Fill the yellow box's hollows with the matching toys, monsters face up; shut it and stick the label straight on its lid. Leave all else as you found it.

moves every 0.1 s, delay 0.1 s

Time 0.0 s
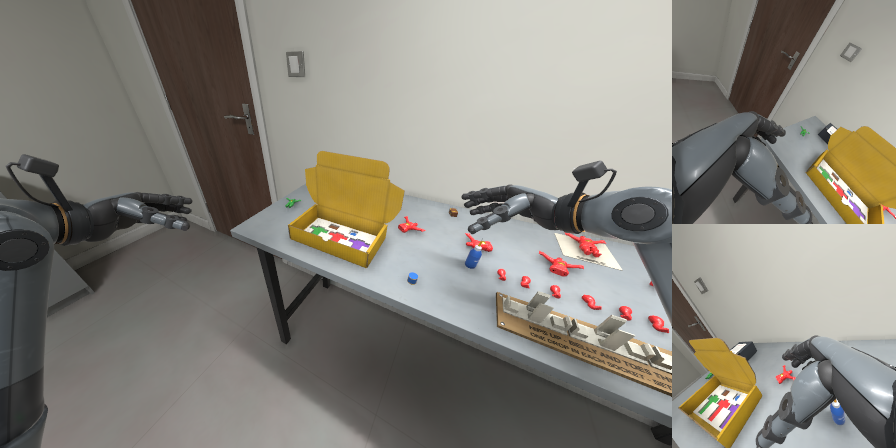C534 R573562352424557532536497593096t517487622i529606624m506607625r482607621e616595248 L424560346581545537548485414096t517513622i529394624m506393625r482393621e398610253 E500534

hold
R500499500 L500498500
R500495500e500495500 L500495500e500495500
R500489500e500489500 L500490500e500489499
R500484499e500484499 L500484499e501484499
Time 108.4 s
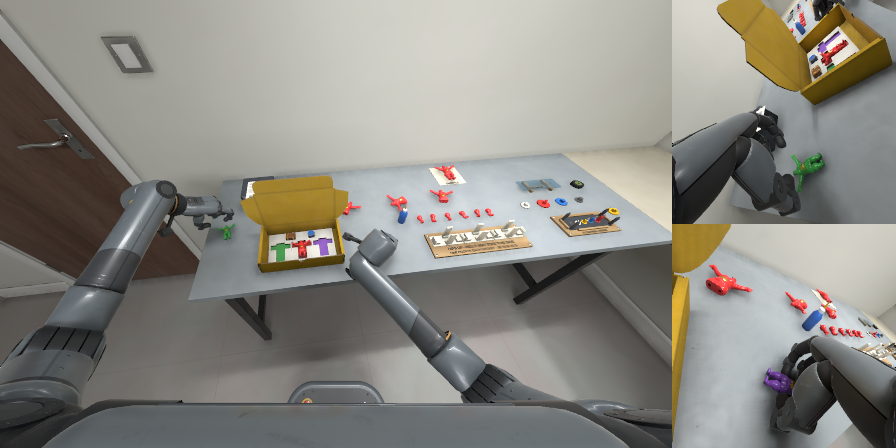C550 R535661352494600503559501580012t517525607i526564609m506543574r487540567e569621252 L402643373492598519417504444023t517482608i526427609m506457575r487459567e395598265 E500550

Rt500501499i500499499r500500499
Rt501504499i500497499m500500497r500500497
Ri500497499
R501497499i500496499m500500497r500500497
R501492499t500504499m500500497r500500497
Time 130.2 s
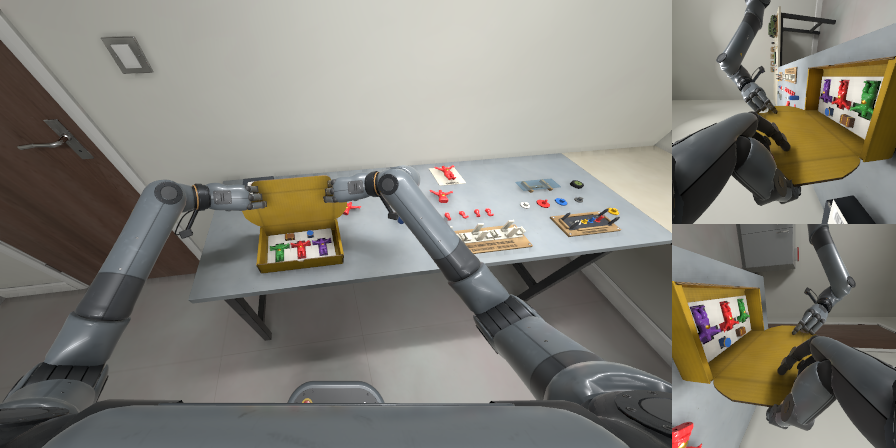C550 R501617378471563572404487474030t516513624i526575625m506544575r487540566e578608277 L441616370513564576401513507028t515486624i526426625m506456575r487460567e398605252 E500550

R495500494502517501500t501509499i499493499m500500497r500500498 L505501495502482500500i500502500m500500499
R494500494501518500500t501510499i499492499r500500497 L506501496502482500500t502492499i499505499m500500497r500500497
R494500494500518500500m500500497 L507501496501482500500t502492499i499506499r500500497
R493500494500518500500t501505500i500499500m500500497r500500497 L508501496500481499500t502493500m500500497r500500497
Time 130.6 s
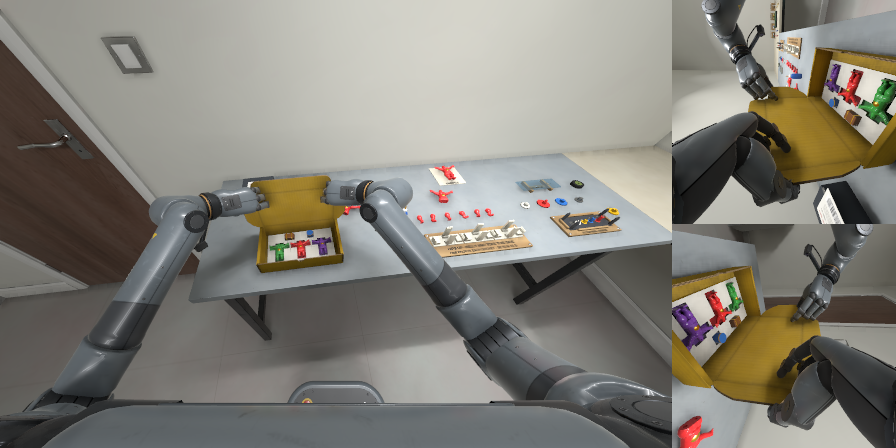C550 R500617376488562577401487495023t516517623i525568624m506544572r487540565e574614271 L442616368496562578402513484024t515483623i526430624m506456573r487460565e400609246 E500550

R492501494500517500500t501503500i500503500m500500497r500500497e471513485 L509501496500481499500t502496500i500501500m500500497r500500497
R491500495499517500500t501500501i501508501m500500504r500500503e475508490 L510501497499482500500t501499501i500497501m500500497r500500497
R490500495498516500500e481504495 L511500498499483500500t502500500i501495501m500500497r500499498
R489500496498514500500t502501500i501506501e485501499 L513500499498485500500t502500500
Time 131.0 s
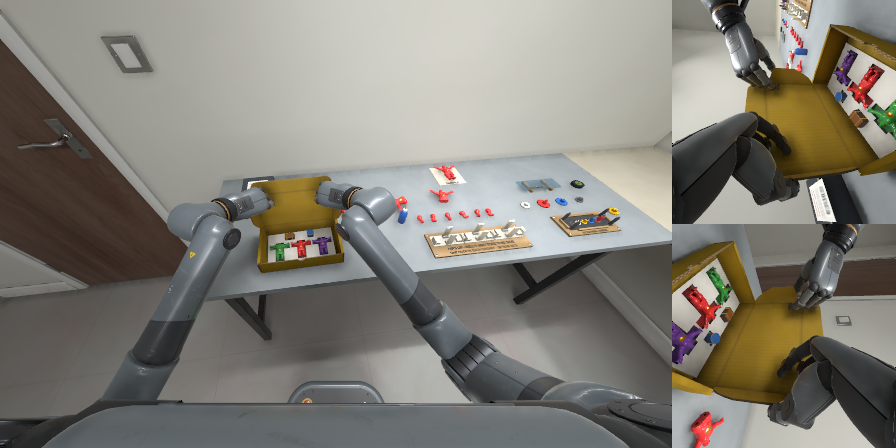C550 R497616374507563577403486520025t516516624i526571625m506544572r487540564e563619265 L444616367476563573410513459022t515483623i525433624m506456570r487460561e413617243 E500550

R487500496498511500500i500505501e489500503 L516500499498488500500t502500500i501495501m500500501r500500501
R486500496499506500500i500505500e497497507 L515500499499493500500r500500502
R498500497501496499500t502504500e525492512 L502500498501503500500i500496501m500500503r500500502
R514499499501488500500t502506500e547487513 L487499496500511499500r500500502
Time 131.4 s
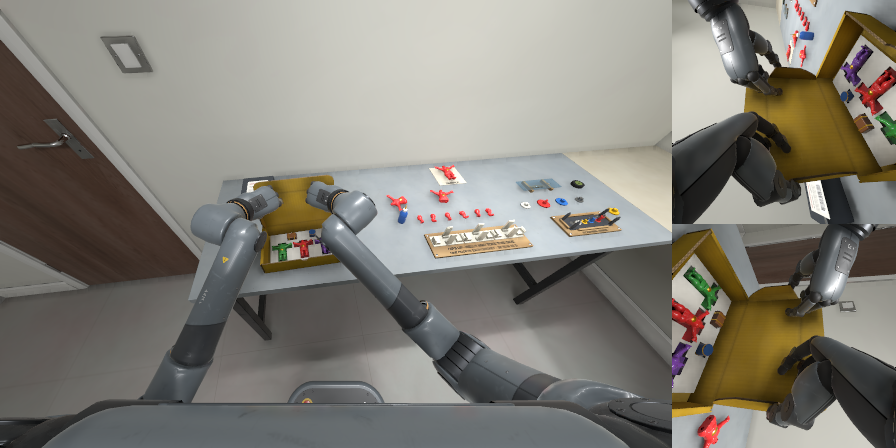C550 R493616372516564575406486531029t516514624i526576625m506544575r487540566e559618266 L449616366467564569416513447027t515486624i526429624m506456570r487459562e426622244 E500550

R527495499493490504500i500499500 L476495492494510494500t501498500i500498500m500500502r500500502
R532488497484496508500t501505499i500498500 L471489488487504488500t501497500i500498500m500500504r500501504
R533484494478503511500 L469484486482497484500
R533483493474507512500t499499500 L470482485478493482500
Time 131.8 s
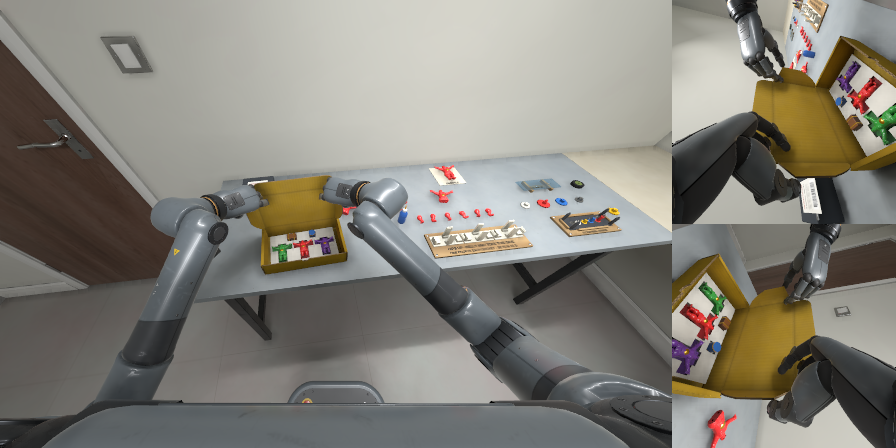C550 R504613371502575566405482524023t518520623i526576625m506544575r487540567e576613270 L439613362482575563413518454026t517483624i526426625m506457574r487460566e412617243 E500550

R531484494472508513500 L471483487476492481500
R529487496471508513500t499497500 L473487490476491480500
R521494503471508512500 L479494498475491480500
R512500509472508512500 L486500506475491481500
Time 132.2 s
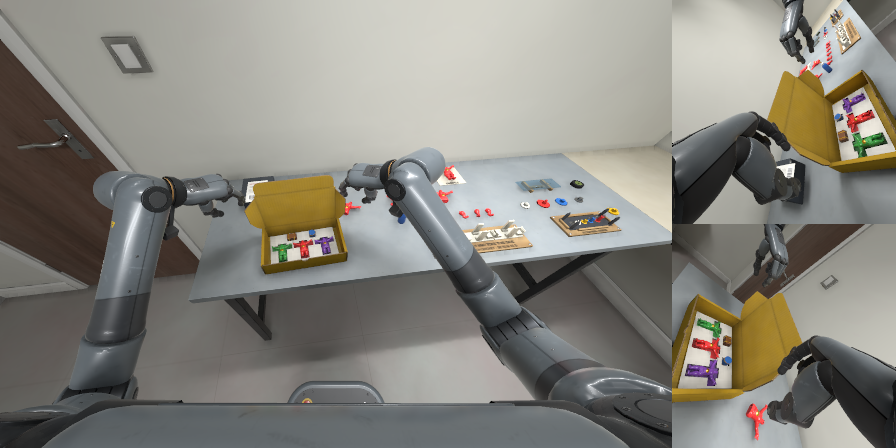C550 R516608367492595531413478543025t517518623i526576625m506544575r487540567e581609274 L428608356501595532426522437025t517483624i526425625m506456575r487460567e407613250 E500550

R502508517472509513500 L493508516476491481500
R495515522472509513500 L499514523477492481500
R491518525472508512500 L503518526477492481500
R490518525473508512500 L504519526477491482500
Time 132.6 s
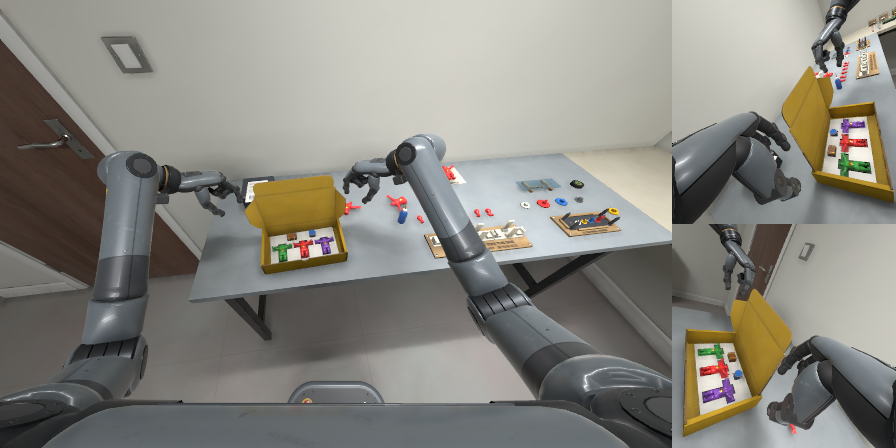C550 R516612373474596492423485562026t517517623i526576625m506544575r487540567e575604284 L427611362527596498440515422025t517482624i526425625m506456575r487460567e407608264 E500550

R490516521477507510500 L504517523480492485500
R493513516483506508500 L503513517485494488500
R497507508491504504500 L502507508492497493500
L500502502
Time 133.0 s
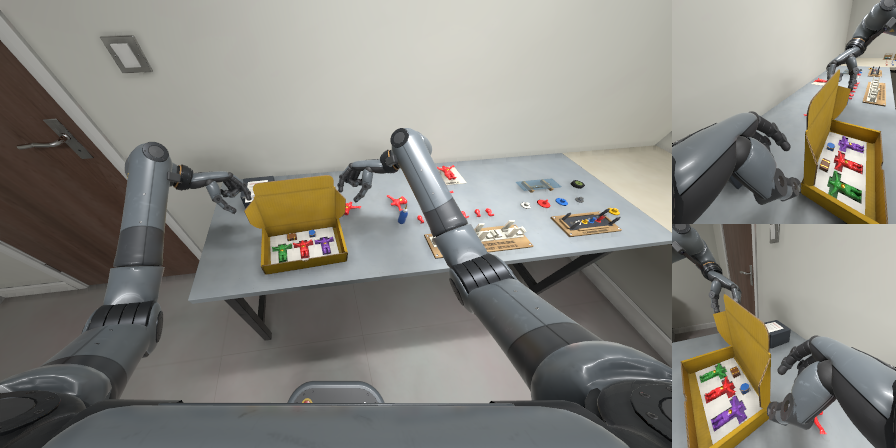C550 R512618380459585466431496572026t517517623i526576625m506544575r487540567e567596294 L429618369548585476450504413025t517482624i526425625m506456575r487460567e410603276 E500550

R500500499
hold
hold
hold
